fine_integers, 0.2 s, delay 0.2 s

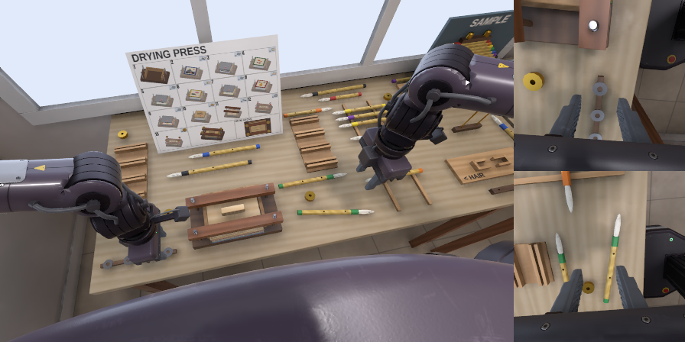R 359 -332 932, 0 0 -100, -100 -1 0, 40. L 317 179 854, 0 0 -100, -100 0 0, 44. Base. Head -12 59. Camera 121 -15 1456, 50 -10 -86, -20 -98 0
35874,-33228,93212,-22283,22143,2,4027,31651,17888,85437,-22154,22205,18,4352,0,0,0,-2022,10296

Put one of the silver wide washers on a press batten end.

35870,-33214,93209,-22283,22142,3,4027,31684,17984,84635,-22256,22109,39,4353,-2,-23,-1,-1992,10268
